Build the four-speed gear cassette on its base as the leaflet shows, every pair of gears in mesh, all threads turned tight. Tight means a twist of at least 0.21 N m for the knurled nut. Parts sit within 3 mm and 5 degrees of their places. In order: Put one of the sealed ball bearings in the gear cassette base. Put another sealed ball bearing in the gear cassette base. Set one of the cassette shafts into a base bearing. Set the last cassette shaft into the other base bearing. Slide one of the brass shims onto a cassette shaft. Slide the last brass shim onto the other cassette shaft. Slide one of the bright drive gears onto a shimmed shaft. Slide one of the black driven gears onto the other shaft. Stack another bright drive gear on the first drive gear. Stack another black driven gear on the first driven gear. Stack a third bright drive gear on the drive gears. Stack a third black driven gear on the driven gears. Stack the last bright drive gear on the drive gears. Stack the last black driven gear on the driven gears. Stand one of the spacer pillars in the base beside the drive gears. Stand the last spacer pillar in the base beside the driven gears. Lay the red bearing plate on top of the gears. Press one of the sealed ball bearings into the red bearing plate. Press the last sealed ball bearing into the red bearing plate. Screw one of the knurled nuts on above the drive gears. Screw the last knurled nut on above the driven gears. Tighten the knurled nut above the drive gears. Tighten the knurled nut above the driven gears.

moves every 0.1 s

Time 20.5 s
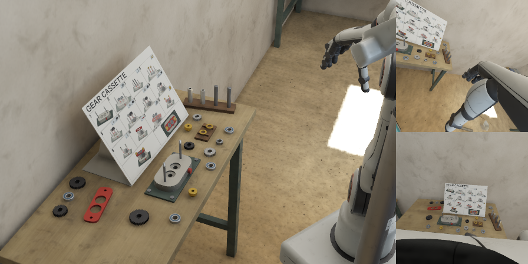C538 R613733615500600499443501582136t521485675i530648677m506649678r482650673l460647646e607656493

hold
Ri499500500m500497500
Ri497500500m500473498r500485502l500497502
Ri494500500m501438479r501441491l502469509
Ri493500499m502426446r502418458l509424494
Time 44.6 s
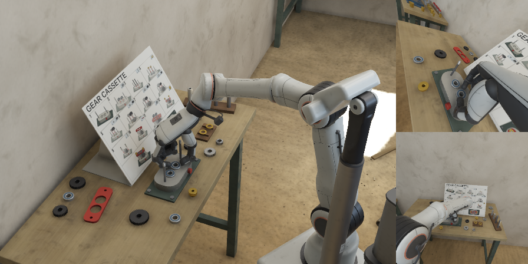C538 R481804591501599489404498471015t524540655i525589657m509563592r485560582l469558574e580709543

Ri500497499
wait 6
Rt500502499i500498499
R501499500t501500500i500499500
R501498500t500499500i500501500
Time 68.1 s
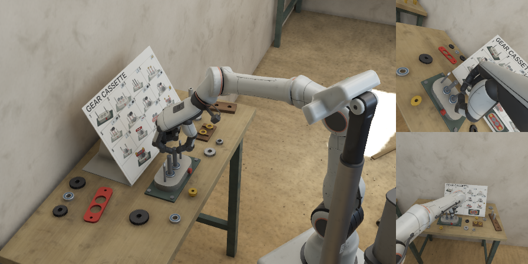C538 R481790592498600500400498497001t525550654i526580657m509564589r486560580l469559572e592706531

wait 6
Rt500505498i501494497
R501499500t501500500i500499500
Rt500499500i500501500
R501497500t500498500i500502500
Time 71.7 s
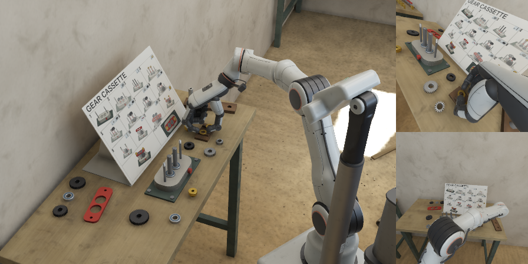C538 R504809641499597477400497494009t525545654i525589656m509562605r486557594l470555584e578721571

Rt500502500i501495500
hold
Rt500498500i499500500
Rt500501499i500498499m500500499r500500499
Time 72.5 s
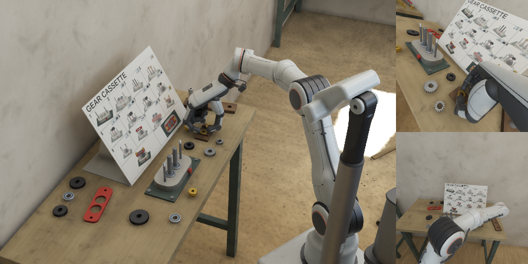C538 R504809641499597477400497494007t524545655i525585657m509561600r486557589l470556580e578721571

R500497499m500500496r499500496
R500496499m500500496r500501496l500501497
R501495499m500500496r500501496l500501497
R501492499m500500496r500501496l500501497
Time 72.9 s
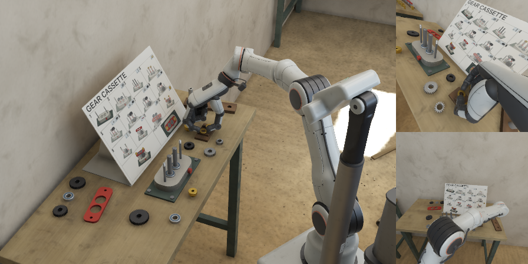C538 R504808641499597477400497494007t525545655i525585657m509561594r486558584l470557576e578721571

R500486498m500501496r500501496l500501497
R496477490500499500500
R492470481500498499500m500502498r499502498l500501498
R488468471500497499500
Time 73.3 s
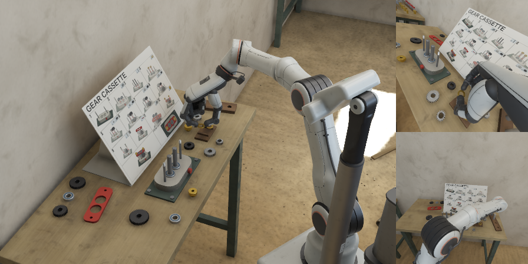C538 R502797635500597477400498492008t525545655i525585657m509563590r486560580l469559572e579718567

R484471464500496500500
R482476460500496500500
R481479457500496500500
R481482456499497500500
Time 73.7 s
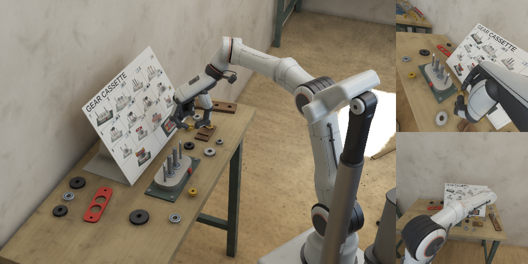C538 R493787617501598478401498486008t525545655i525585657m509564590r486560580l469559572e580713556

R481484456499497500500
R481487455499496500500
R480488455499496500500
R480491455499497501500
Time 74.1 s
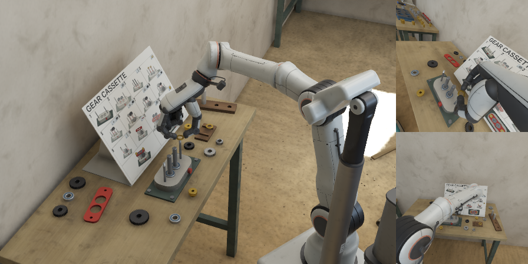C538 R484782598503598478402499481008t525545655i525585657m509564590r486560580l469559572e581710547

R481493456500497501500
R484498461500497501500
R488502471499498501500
R494506484
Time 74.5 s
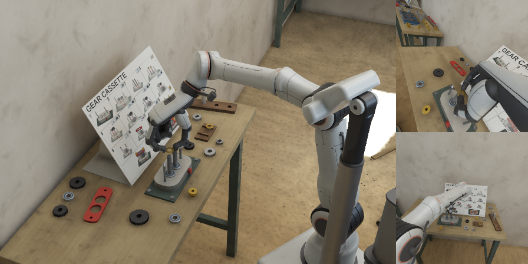C538 R478782584504598478403499477008t525545655i525585657m509564590r486560580l469559572e582708541

R499507494
R501505499
hold
R501500501500500500500
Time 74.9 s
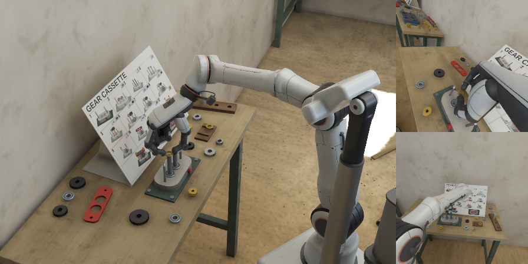C538 R477784582503597478403498477008t525545655i525585657m509564590r486560580l469559572e582708540

hold
R501499500
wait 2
R501501500502500501500
R501504500503499501500
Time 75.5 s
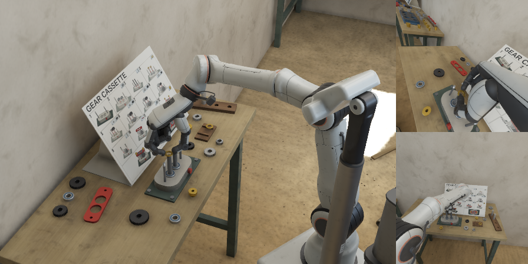C538 R477784582503598478403498477008t525545655i525585657m509564590r486560580l469559572e582708540

R502506500
R502508500501500501500
R501513500
R501519500
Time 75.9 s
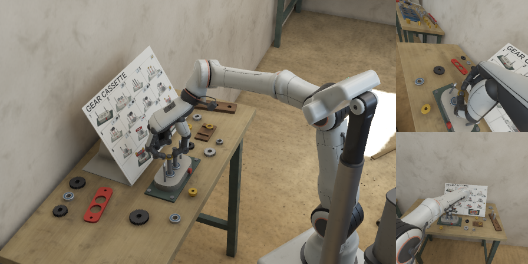C538 R477788582502598481403498476008t525545655i525585657m509564590r486560580l469559572e582708540

R501525500
R502526500
R502524500
R501520500
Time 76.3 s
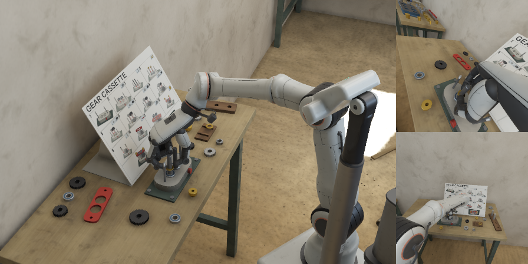C538 R477800582503598480403498476008t525545655i525585657m509564590r486560580l469559572e580709542

R501514500
R501508500
R501502500
hold
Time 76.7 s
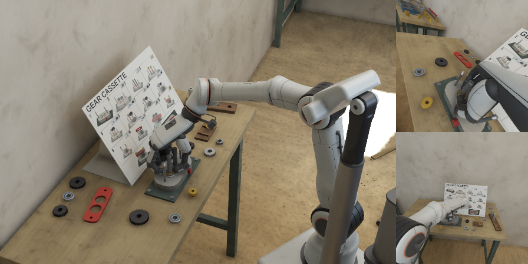C538 R477804582502598481403498477008t525545655i525586657m509564590r486560580l469559572e580709542

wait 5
R501500500t500504498i501496498
R501499500t500501500i500499500
R501498500t500499500i500501500
R501497500t500498500i500502500
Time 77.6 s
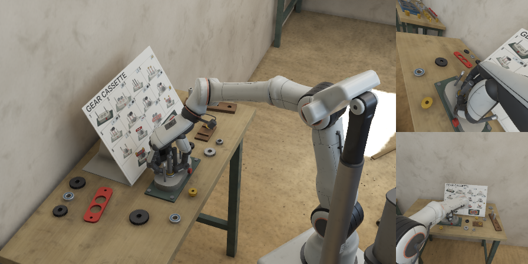C538 R477804582502598481403498476009t525545655i525586657m509564590r486560580l469559572e580709542

R501492500t500497500i500503500
R501485500t499496500i499506500m500498507r500500504l501498505
R501474500t499498500m500498510r500498505l500498505
R502466499m500498510r500498510l501498508
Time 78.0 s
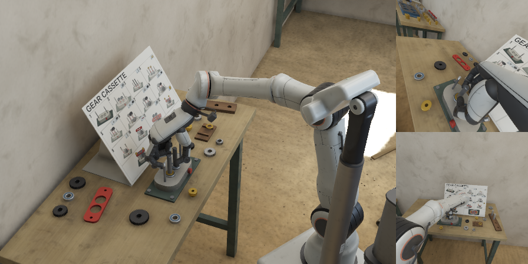C538 R477796582502598481403498477014t524541655i524592657m509561598r486558585l469557577e581709541

R502466500m499500508l500499505
R502472501r500499506l500501504
R505481509i500499499m500501503r500500503l501500502
R510488519r500500503l501500502
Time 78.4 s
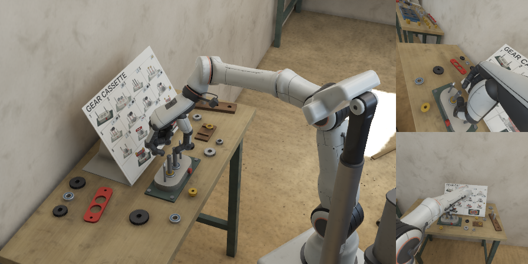C538 R478785584502598481403498477015t524541655i524593657m509561604r486557592l469557582e583708540

R516493532499499499500
R521495541m500500501l501499501
R523498545499499500500l501499501
R523501545
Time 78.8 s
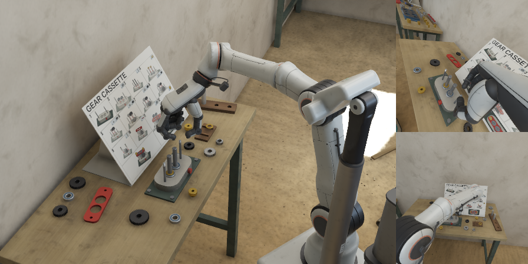C538 R486783600502598480403497476014t524541655i524592656m509562605r486557594l470556584e581710547

R523504546500499499500
R523505545500499499500
R523507546499499499500
R523510546
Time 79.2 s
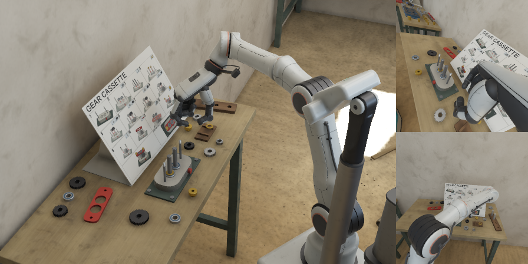C538 R497786623503598479403497474014t524541655i524592656m509562605r486557594l470556584e578715559

R523513545500499499500
R522515542500498500500
R521521541
R519526538500499499500
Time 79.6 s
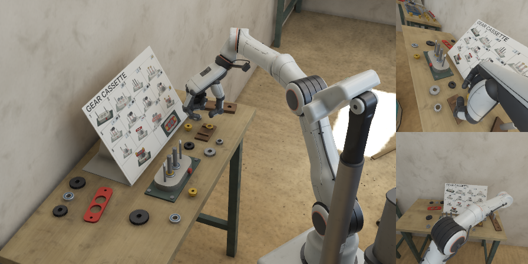C538 R505792640503598478404497473014t524541655i524592656m509562605r486557594l470556584e576723574

R515531529
R509532518
R505526509
R502516503
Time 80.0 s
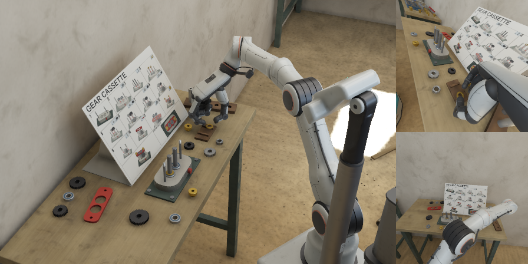C538 R510806649504597477404498472014t524541655i524592656m509562605r486557594l470556584e576730583

R500506500
hold
hold
hold
R501499499
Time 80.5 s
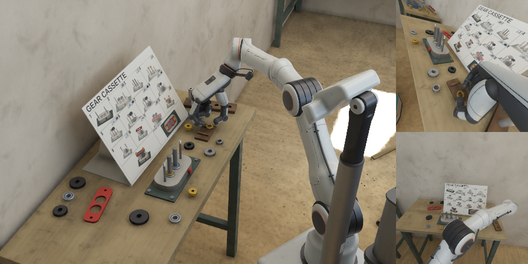C538 R510807649504597478404498472014t524541655i524592656m509562605r486557594l470556584e576730583

hold
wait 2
R500503499499499500500t500505500i500495500
R501506498
R501505499i500495500
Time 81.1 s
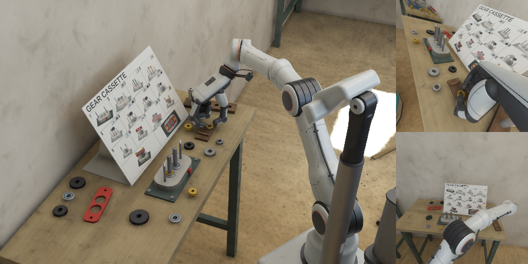C538 R510809649505597477404498471009t524545655i525589656m509562605r486557594l470556584e575731583

Rt500502500i500495500
Rt500502500i500495500
Rt500498500i500499500
Rt500501498i500498498m500500499r500500498l500500499
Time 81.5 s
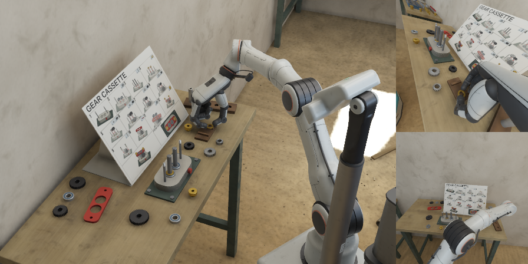C538 R510809649504597477404498471007t524545655i525586657m509562605r486557594l470556584e575731583

R500499499t501504497i501495497m500500496r500500496l500500496
R500498499t501507497i501494497m500500495r500500496l501501496
R501497499m500500495r500500496l501501496
Rt500508498i501493497m500500495r500500496l501501497
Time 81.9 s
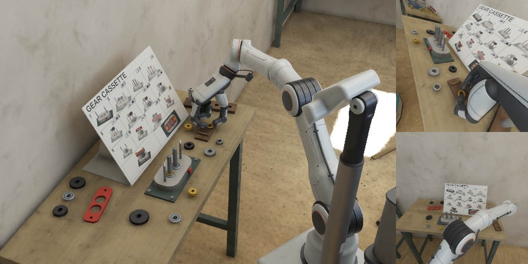C538 R510809649504597477404498471007t525546654i525585656m509562599r486557589l470557579e575731583

R501498499m500500496r500501496l501501497
R500497499m500500496r500501496l500501497
R500495499t501507497m500500496r500501496l500501497
R500491499m500500496r500501496l500501497
